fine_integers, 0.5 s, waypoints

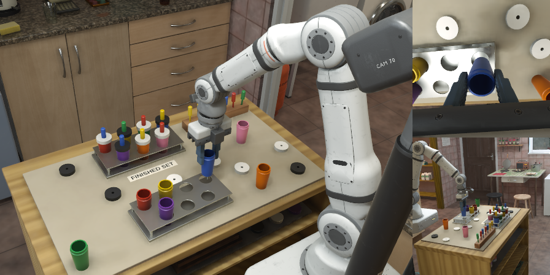R 475 99 1028, 1 0 -100, 5 -100 0, 39. Base. Camera -305 631 1815, 66 -44 -61, -53 -85 5
47517,9927,102785,-31369,-743,-86,3850,0,0,0

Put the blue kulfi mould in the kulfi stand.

47527,10092,100098,-31304,-737,-262,3219,-1,2,-3
